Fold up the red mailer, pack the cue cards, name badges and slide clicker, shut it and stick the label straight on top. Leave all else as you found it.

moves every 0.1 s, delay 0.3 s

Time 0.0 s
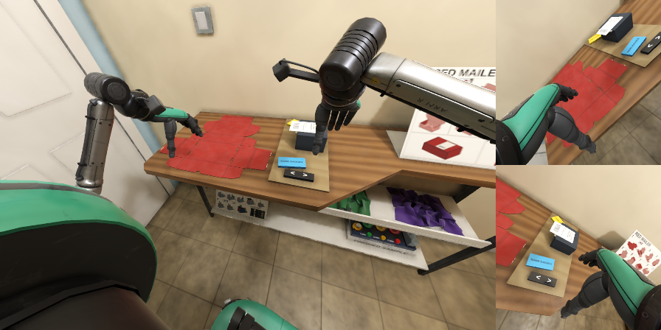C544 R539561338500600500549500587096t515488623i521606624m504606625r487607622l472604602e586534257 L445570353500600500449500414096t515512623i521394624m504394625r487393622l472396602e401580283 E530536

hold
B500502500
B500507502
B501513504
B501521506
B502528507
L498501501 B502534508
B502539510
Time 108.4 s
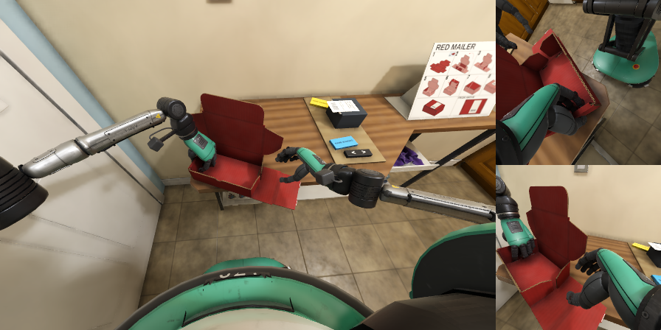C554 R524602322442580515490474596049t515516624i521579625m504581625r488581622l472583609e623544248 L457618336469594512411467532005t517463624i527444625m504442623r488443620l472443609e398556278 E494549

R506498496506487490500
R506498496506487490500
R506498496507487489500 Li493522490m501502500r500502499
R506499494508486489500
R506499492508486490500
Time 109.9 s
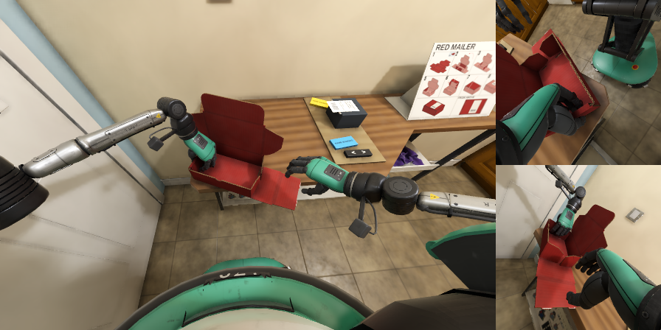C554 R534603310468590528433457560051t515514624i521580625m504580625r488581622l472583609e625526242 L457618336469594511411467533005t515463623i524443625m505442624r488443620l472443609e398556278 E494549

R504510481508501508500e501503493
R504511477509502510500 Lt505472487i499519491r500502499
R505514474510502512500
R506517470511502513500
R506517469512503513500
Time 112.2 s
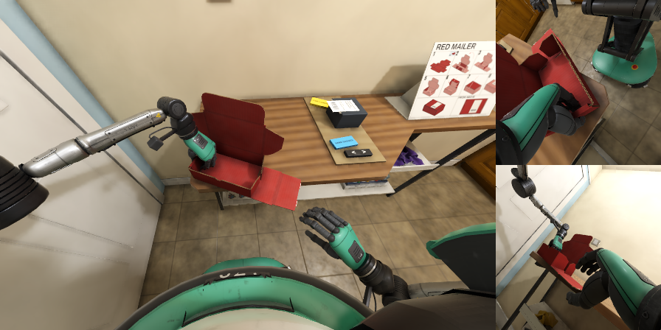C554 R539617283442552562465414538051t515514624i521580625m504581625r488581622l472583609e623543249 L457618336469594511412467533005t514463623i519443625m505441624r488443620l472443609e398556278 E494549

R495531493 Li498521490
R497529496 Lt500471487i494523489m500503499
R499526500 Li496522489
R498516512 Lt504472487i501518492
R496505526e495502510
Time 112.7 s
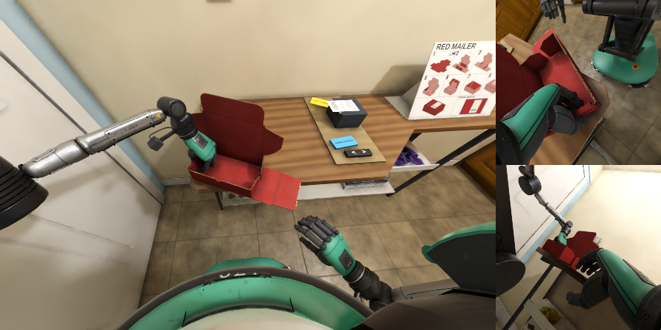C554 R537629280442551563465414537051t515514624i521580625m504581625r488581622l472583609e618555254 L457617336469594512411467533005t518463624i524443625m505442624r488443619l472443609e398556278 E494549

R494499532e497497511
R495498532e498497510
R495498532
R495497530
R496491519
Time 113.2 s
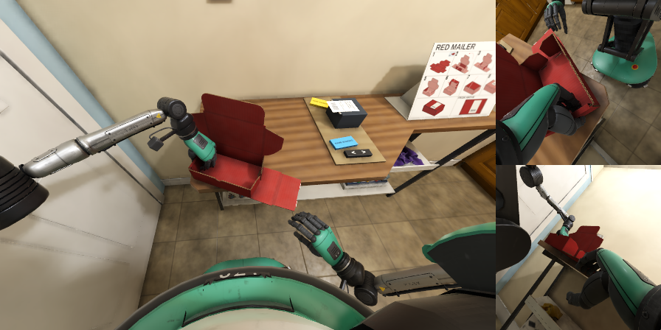C554 R536636288442551563465414537051t515514624i521580625m504581625r488581622l472583609e614561259 L457618336469594512411467533005t515463624i520443625m504442624r488443620l472443609e398556278 E494549

R498484508
R499477502502500502500
R498473502505500505500
R495471505506500506500
R492471509506500505500
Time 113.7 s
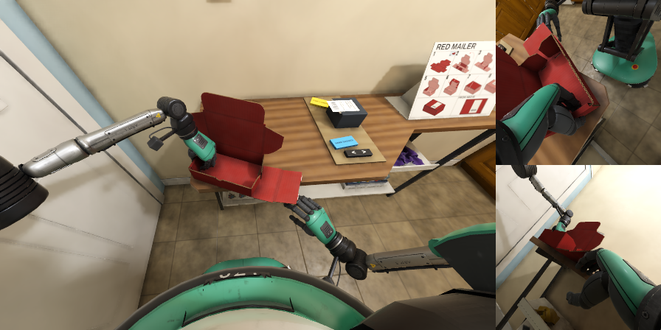C554 R534632300442551563465414538051t515514624i521580625m504580625r488581622l472583609e615558261 L457618336469594512411467533005t515463624i520443625m504442624r488443619l472443609e398556278 E494549

R488471512504498504500
R487474511502495502500
R492484507
R497493503
hold
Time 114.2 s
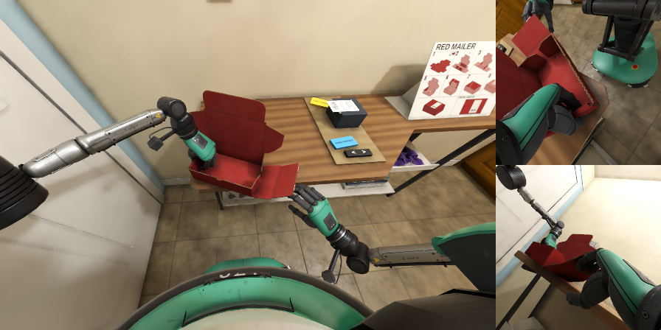C554 R530617303438541567472409530051t515514624i521580625m504580625r488581622l472583609e617553259 L457618336469594512411467533005t515463624i520443625m504442624r488443619l472443609e398556278 E494549

hold
R494493510500493500500
R486485519500486500500m500501500
R480481522500483500500
R476483518499484500500i500502500e495493517
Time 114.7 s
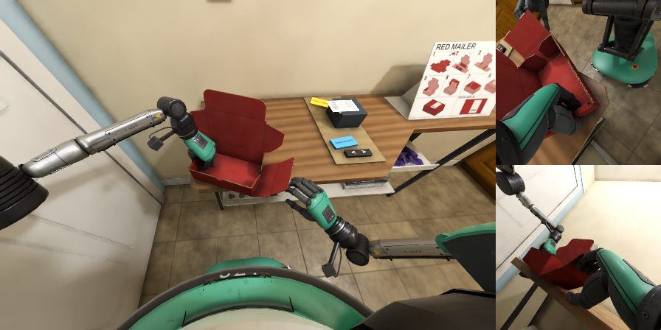C554 R528613305435540565471408528051t515514624i521580625m504580625r488581622l472583609e618551259 L457618336469594512411467533005t515463624i520443625m504442624r488443619l472443609e398556278 E494549

R476487515499486500500e490492527
R478492512500488501500e483486541
R480495510500490500500e475480549
R483497509500492499500e474479544
R486499508500494499500i500502501e477486532
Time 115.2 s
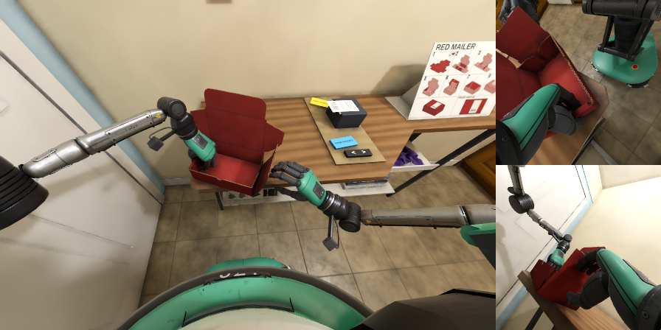C554 R517605313420540545465408520051t515514624i521579625m504581625r488581622l472583609e616547267 L457618336469594512411467533005t515463624i520443625m504442624r488443619l472443609e398556278 E494549

R490501504e485494519
R493500503501498500500
hold
hold
hold
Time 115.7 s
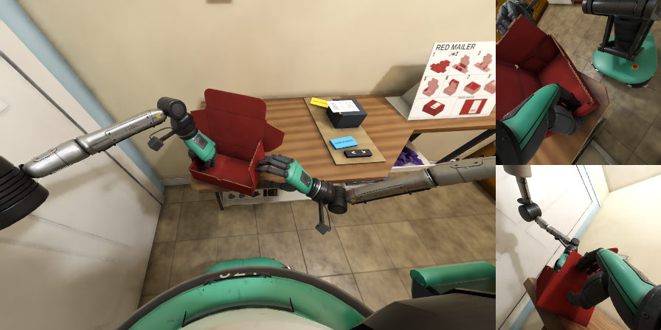C554 R510604317415541534462409515052t515514624i521581626m504581625r488581622l472583609e605540286 L457618336469594512411467533005t515463624i520443625m504442624r488443619l472443609e398556278 E494549

R488501505498499496500i501502499
R478502509497498492500e490492511
R480501508496498489500e494487508
R489500504495499487500i499500500e503485499
R494500502495500487500i499499500e507487495 Lt503472487i500519492r500501500
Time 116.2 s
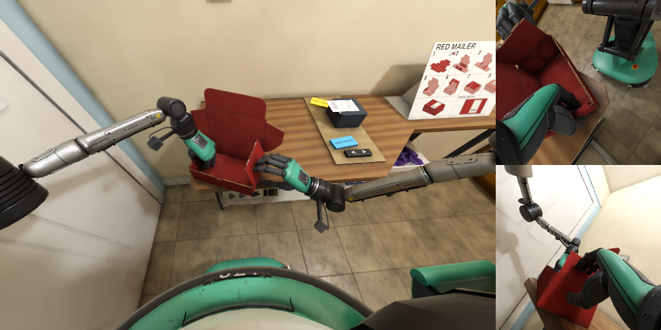C554 R507605318415542533461409515051t515514624i521580626m504581625r488581622l472583609e603539287 L457618336469594512411467533005t515463624i520443625m504442624r488443619l472443609e398556278 E494549

R495501502495500487500m500500501e507490494
R495502503495500487500i500499500e509493492
R495501503496500488500e508496492
R496500501497500492500e505498495
hold
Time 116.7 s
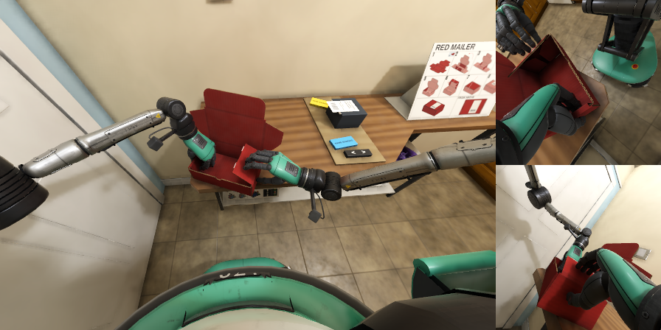C554 R502606320425560528444420520053t515513624i521581625m504581625r488581622l472583609e604533288 L456618337469594512411467532005t515463624i520443625m504442624r488443620l472443609e398556278 E494549

hold
R500501501
hold
R499501501500501499500t500501500i500497500m500497500r500497500l500498500
R497502502498501493500i500495500m500495500r500495500l500495500e503500497
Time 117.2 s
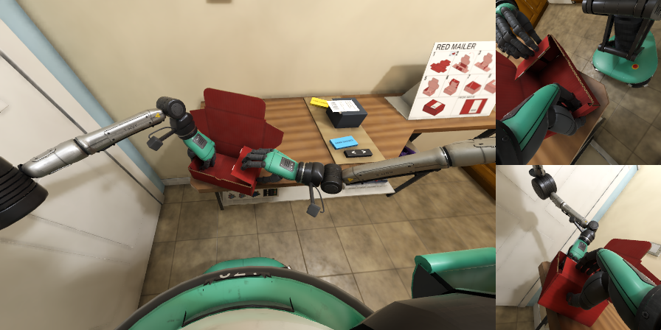C554 R501606320434571524433430524053t515512624i521581625m504580625r488581622l472583609e606531285 L457618336469594512411467532005t515463624i521443625m505442624r488443620l472443609e398556278 E494549

R496503503495500486500m500495500r500495500e504500495
R495504503494500483500t500501500i500495500m500499500r500495500l500495500e505503494
R496505503493501482500i500496500m500501500r500495500l500495500e501503498
R496505501494500484500i500496500r500495500l500495500e492490509
R495504499494499486500t500508500i500498500m500497500
R496505500495500487500t501509500
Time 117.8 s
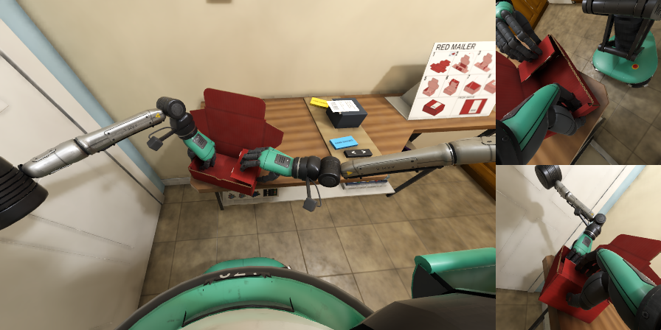C554 R500607321444580521425440527050t515512624i521576625m504577626r488576622l472578609e608531283 L457618336469594512411467532005t515463624i521443625m505442624r488443620l472443609e398556278 E494549

R498506502495501486500t502510500i500499500m500496500r500499500l500499500e465460525
R498508502495501485500e468470519 Le501501501
R498509502496500486500e472479515
R498509502496500488500t501506500i500499500e476485512
R499508502496501488500m500499499e478489510
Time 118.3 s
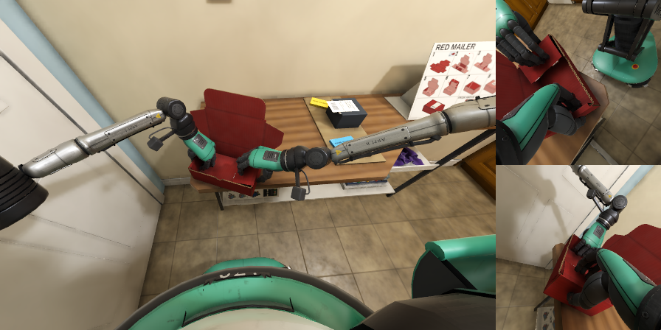C554 R499610321470595511411468532045t514514624i521572625m504575625r488571622l472573609e597517292 L457618336469594512411467532005t515463624i521443625m505442624r488443620l472443609e398556278 E494549

R499509502496501488500t501505499e476490510
R500510501496500488500t501510499i500495500m500496500r500499500l500497500e478492509 Lt502472487i499520491m500502499r500502499
R501510500497500490500t501511498i500494499e481494507
R502508500497500492500t501511499i500494499m500497500l500497500e486495505
R502507500498500494500t501513498i500495499m500497499r500498500l501497500e489498504
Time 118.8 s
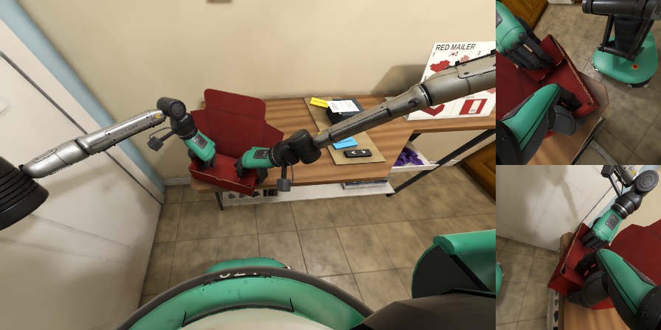C554 R499614321492600503406492534041t515516625i521572625m504573625r488570622l472572609e585509298 L457618336469594512411467532005t515463624i521443625m505442624r488443620l472443609e398556278 E494549

R501504501499500496500t501513498i500495499m500496499e495498502
R502503500t501514498l500498500e498501501
R502502500500501499500t501514497i500495499m500497499r500498500l500498500
R502502500t501515497i500494499m500497500l500498500
R502502500t501515497i500493499r500498499l500498500
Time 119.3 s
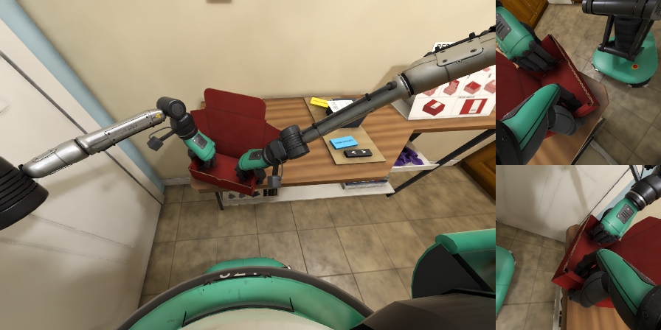C554 R500617320505600498406505533030t516521624i521565624m504568624r488568622l473568609e577506301 L457617336469594512411467532005t515463624i520443625m504442624r488444619l472443609e398556278 E494549

Rt501516497i500493499m500497500r500498499l500498500
R501501501t502517496i500492498m500496499l500497500
R501501501t502518495i500491498m500496499
R501501501t502520494i499490497m500495499r500499500l500498500
R501501501t502521494i499490497l500498500
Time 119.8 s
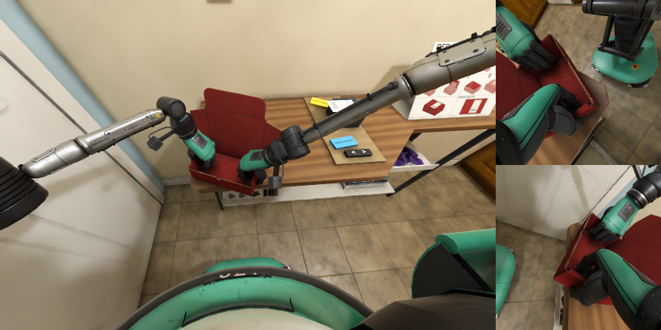C554 R501617320505600498406506534022t515526623i521562624m504564624r488565621l472565609e578506301 L457618336469594512411467532005t515463624i520443625m504442624r488444619l472443609e398556278 E494549

R502501501t502522494i499489497
Rt503523493i500489496m500495498r500499500
R502501501t503523492i500488496
Rt503524492i500487496m500494498r500499500
R502501500t503526491i499485495m500492498r500499500l500498500
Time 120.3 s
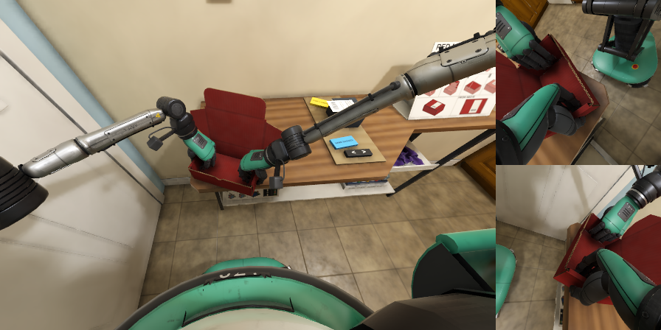C554 R502617320505600498406506534019t515528624i520562625m504563624r488564621l472561609e579506300 L457617336469594512411467532005t515463624i520443625m504442624r488444619l472443609e398556278 E494549

Rt503526491i499485495r500498500e506503499
Rt503528489i499484494m500492497l500497500
R501501501t503528489m501493498r500498500
Rt503528489i500486495m501494498r500498500l500498500
Rl500498500
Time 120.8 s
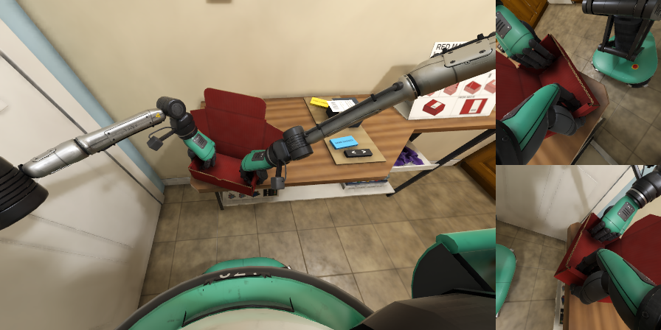C554 R503617319505600498406506534012t515532623i520558624m504559624r488562621l472559609e580506300 L457617336469594512411467532005t515463624i520443625m504442624r488444619l472443609e398556278 E494549

Rt503527488i499487495m500495498r500498500
hold
Rr500498500
Rr500498500
hold
R499500502
R500498506500497500500r500498499e500500500 L501497500500497501500
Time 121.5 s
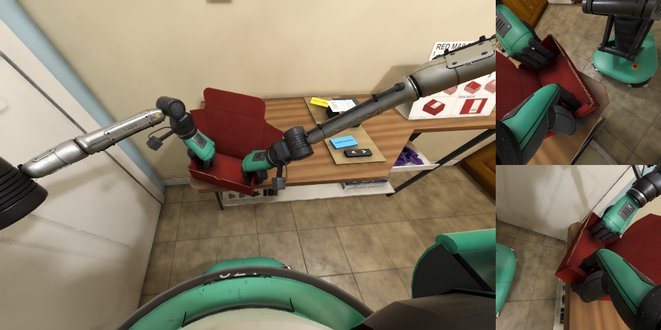C554 R503617319505600498406506534004t515535623i520554624m504555623r488559621l472556609e580507300 L456617336469594512411467532005t515463624i520444625m504442624r488444619l472443609e398556278 E494549

R500495512500494500500e499499500 L499493500500494501500
R499492516501493500500e499499500 L498491500501493501500
R498493518501492500500e508512500 L497493500501491501500
R498496520500490500500e518529501 L497496501500490501500
R499499521500488500500 L498499501500489501500
R500499522500488500500 L499499501500488501500
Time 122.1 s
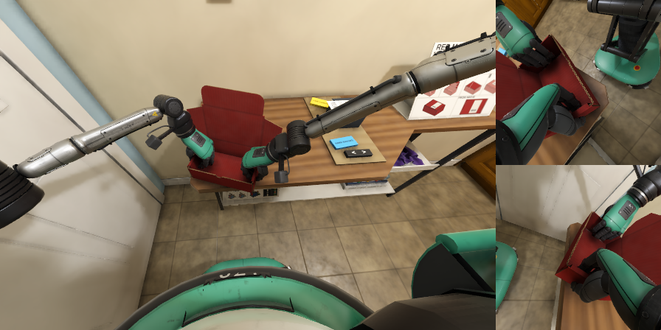C554 R503616323506600499404506527004t515536623i520554624m504555623r488556620l472556609e580506299 L455616336468594509409467526005t515463624i520444625m504442624r488444619l472443609e397555277 E494549

R499499522500489500500 L499499501500488501500
R498499521500489500500 L498499501501489500500
R497497521500488500500 L498499501501489500500
R497496521500489500500 L499498501500489501500
R498497514500493499500 L500498501500492501500
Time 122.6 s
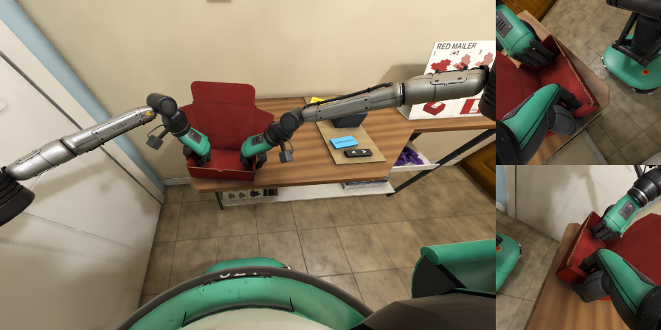C554 R502615333506600500400506508004t515536623i520554624m504555623r488556620l472556609e587522300 L453615337466594502406466507005t515463624i520444625m504442624r488444619l472443609e395555275 E494549

R499498505500497499500 Lt501472488r500501500
hold
L502499499
hold
B502494500
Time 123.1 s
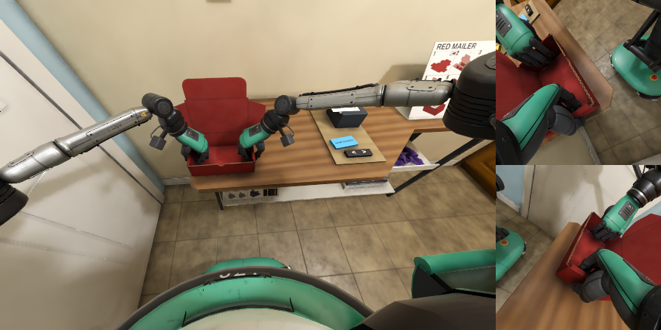C554 R501614341506600501400506493004t515536623i520554624m504555624r488556620l472556609e584528302 L452614337467594498406467493005t515463624i520444625m504442624r488444619l472443609e393555274 E494549

B507483499
B512469499
B516457499
B519448499
B522442498
